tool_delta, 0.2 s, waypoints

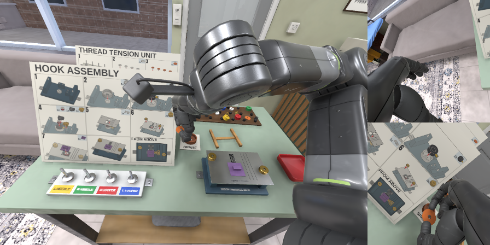R 12 244 255, 0 100 1, -28 -1 96, 12, tips 18 28 107, 18 65 108, 6 44 67, -10 41 59, -22 40 54. L -490 104 36, 0 100 0, 48 0 -88, 96, tips 15 12 123, 21 -106 124, 4 -106 125, -13 -107 122, -28 -104 102. Base. Head -29 32. Camera 416, 5 64 76, 100 -8 0

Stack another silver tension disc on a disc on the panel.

R565488519501501500496t500502498i501497499m500500501r500500500l500500500 L499499500500500500500 B500500500 E500500
